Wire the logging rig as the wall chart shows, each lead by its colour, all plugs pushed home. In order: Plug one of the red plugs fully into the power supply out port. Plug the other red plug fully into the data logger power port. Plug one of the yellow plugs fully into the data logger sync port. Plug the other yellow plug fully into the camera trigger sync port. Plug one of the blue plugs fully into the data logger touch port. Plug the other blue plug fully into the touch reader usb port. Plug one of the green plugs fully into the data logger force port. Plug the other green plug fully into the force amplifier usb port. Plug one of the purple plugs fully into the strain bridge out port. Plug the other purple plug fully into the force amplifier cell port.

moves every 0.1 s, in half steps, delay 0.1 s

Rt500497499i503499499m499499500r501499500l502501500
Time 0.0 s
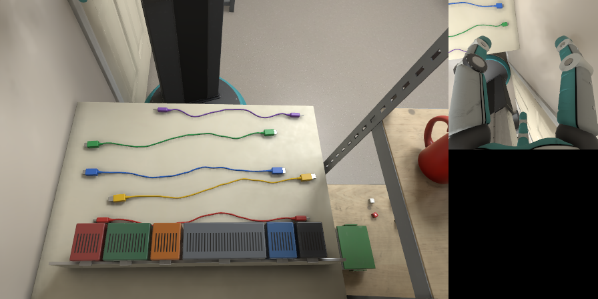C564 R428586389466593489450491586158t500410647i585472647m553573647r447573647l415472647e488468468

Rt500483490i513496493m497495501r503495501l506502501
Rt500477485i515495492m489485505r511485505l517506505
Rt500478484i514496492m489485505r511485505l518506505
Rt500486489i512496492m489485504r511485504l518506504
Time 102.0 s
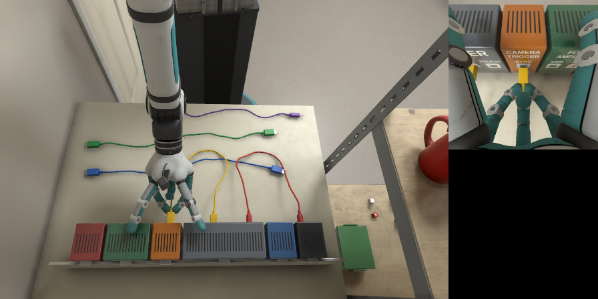C564 R475672295501573431440556558088t500375623i612464629m504509647r513483593l491499647e479526355

R499494475m498490495l510499495
R498494473m500484492l514497492
R500492473m500480490l518494490
R500494479496500499500l518494490
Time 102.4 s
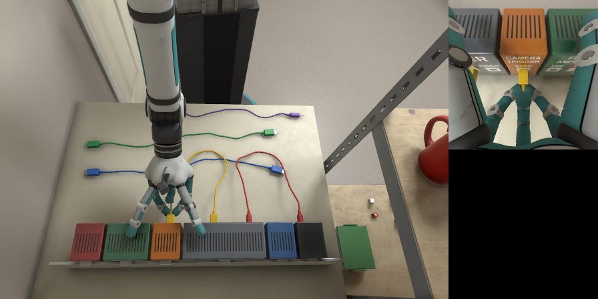C564 R475672293501573432440555558088t500375623i612464629m503510647r513483593l490500646e480526354

R500494479m500481490l518494490
R498494486m500481490
R498494492
R500492492
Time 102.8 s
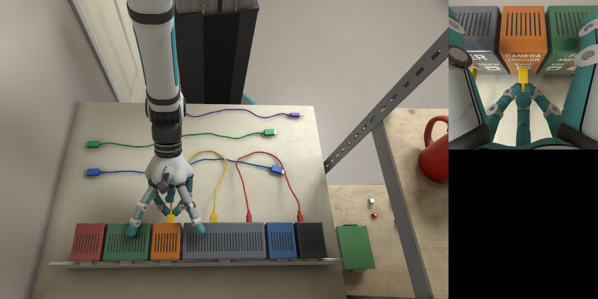C564 R475673294501573432441556558087t500375623i612464629m505507646r513483593l492498646e479527354

hold
hold
Rm504506501l493498501
hold
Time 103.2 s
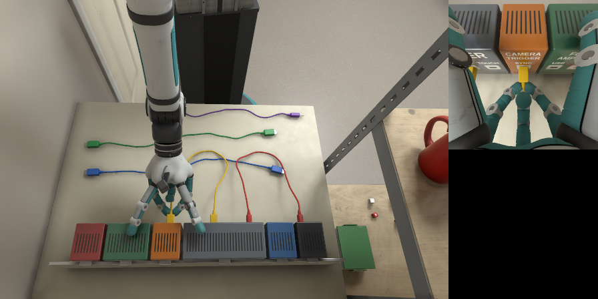C564 R475673294501573432441556558087t500375623i612464629m506506645r513483593l493496645e479527354

Rm505506501l493497501
Rm509503500l494492500
Rm513500500l495491500
Rm514499499l494495500
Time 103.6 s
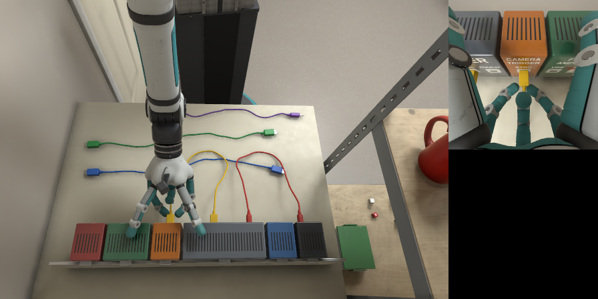C564 R475672293501572431441556557091t500375623i612464629m507513645r513483593l486494646e479527354

Rm510502499l496500500
Rm499504501l498504501
R499498504m494504502
Rm492502502l500503501
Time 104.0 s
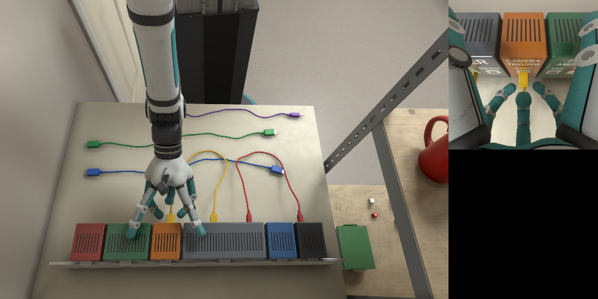C564 R475672292501572430441557557097t500375623i612464629m519515645r513483593l481491646e479527354

Rm495501501
Rm497500500
hold
R500490506
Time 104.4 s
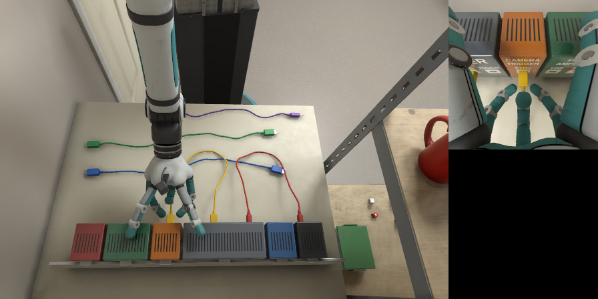C564 R474672293501572430441557557095t500375623i612464629m513517647r513483593l481493647e479527354

R500482515
R497470524500504500500
R493464532500508500500
R486466534501516502500
